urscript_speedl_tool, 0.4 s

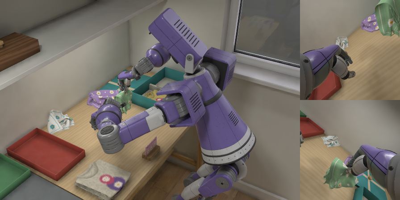R -151 1071 1710, -14 99 6, -90 -15 41, 0, tips 14 35 125, 21 48 125, 6 50 127, -13 47 122. L -254 1171 1499, -1 100 0, 74 0 -67, 26, tips 15 -26 124, 21 -68 125, 4 -67 125, -13 -68 122. Base. Camera 1281, 0 55 83, 100 0 0

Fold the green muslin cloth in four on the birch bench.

speedl(in_tool([0.049, 0.009, 0.029, 0.04, -0.01, -0.01]), a=5) # right
rq_move(255) # right
set_thumb([0.000, 0.000, 0.000]) # right
set_index([0.000, 0.000, 0.000]) # right
set_middle([0.000, 0.000, 0.000]) # right
set_ring([0.000, 0.000, 0.000]) # right
speedl(in_tool([0.000, 0.000, 0.000, 0.00, 0.00, 0.00]), a=5) # left
rq_move(184) # left
set_thumb([0.000, 0.000, 0.000]) # left
set_index([0.000, 0.000, 0.000]) # left
set_middle([0.000, 0.000, 0.000]) # left
set_ring([0.000, 0.000, 0.000]) # left
set_base([0.000, 0.000, 0.000])
